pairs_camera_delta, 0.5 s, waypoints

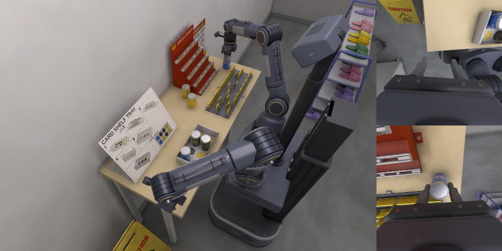R 243 -412 1535, 2 62 79, 49 -69 53, 45. L -38 275 919, 15 42 89, 51 -81 29, 60. Base. Camera 1851, -2 -62 -79

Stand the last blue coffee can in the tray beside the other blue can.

R: position x=-1 y=-26 z=-33 rotation rx=+0.0 ry=+0.0 rz=+0.0 grip=-10 | L: position x=+0 y=+0 z=+0 | base forward=+0 left=+0 turn_left=+0.0
